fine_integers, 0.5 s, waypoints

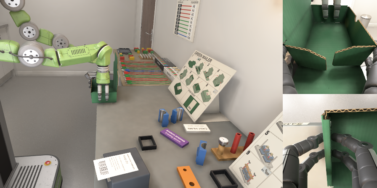R 546 -88 880, 0 -1 -100, -1 100 -1, 7, tips 18 -14 144, 18 9 144, -18 10 144, -18 -14 145. L 548 98 881, 0 -95 -32, -100 0 0, 126, tips 19 80 143, 18 -81 143, -18 -81 143, -18 80 143. Base. Camera 539 -1066 1353, 20 89 -41, 98 -18 7
54559,-8779,88007,90,-31412,111,736,1840,-1405,14398,1842,931,14373,-1842,972,14391,-1842,-1357,14475,54776,9836,88084,14400,-14475,10396,12610,1859,8049,14317,1842,-8093,14292,-1842,-8089,14306,-1842,8050,14304,0,0,0

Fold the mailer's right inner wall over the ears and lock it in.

54591,-8818,87849,97,-31397,109,1443,1840,-1711,14396,1842,1509,14401,-1842,1499,14418,-1842,-1707,14499,54831,9822,88054,14408,-14479,10386,12610,1877,7937,14378,1842,-7927,14376,-1842,-8080,14314,-1842,8113,14322,11,11,1
